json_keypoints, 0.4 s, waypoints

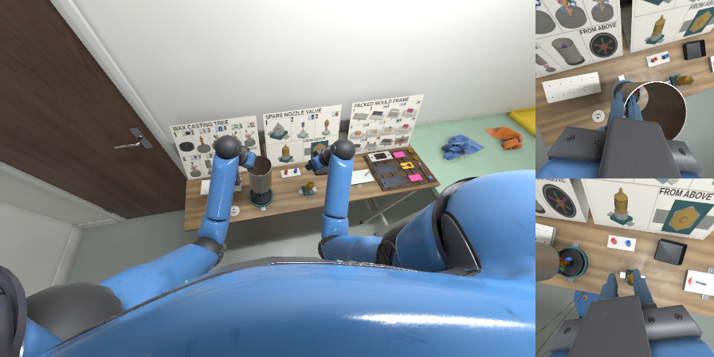R 511 -283 218, 39 15 -91, 35 -94 0, 30. L 530 -8 265, 33 -24 -91, -44 -90 7, 9. Base. Camera 98 -11 875, 50 -9 -86, -17 -99 0
{"right": {"points": [464.2, -300.1, 326.7, 502.4, -259.3, 217.7, 519.6, -305.8, 217.6]}, "left": {"points": [489.8, 20.2, 374.3, 523.6, -21.1, 265.8, 536.3, 4.7, 263.8]}, "base": [0.0, 0.0, 0.000]}

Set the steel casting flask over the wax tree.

{"right": {"points": [463.4, -300.3, 327.0, 501.8, -259.4, 218.0, 519.0, -306.0, 217.9]}, "left": {"points": [488.6, 20.7, 309.1, 523.7, -17.4, 200.4, 532.5, 0.5, 198.9]}}
